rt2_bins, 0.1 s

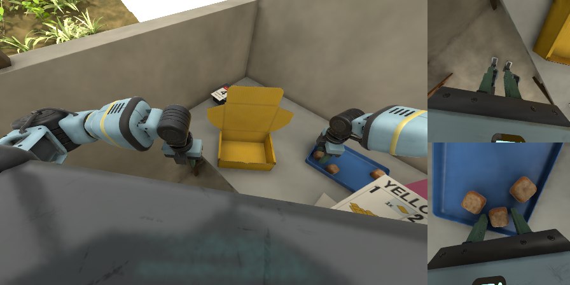R 517 -412 31, -3 -18 -98, -100 9 1, 52. L 342 139 123, 0 0 -100, 6 -100 0, 24. Base. Camera 132 11 589, 55 9 -83, 16 -99 0

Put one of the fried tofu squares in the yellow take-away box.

0 128 129 127 128 128 128 134 128 128 128 128 128 128 199 128 128 128
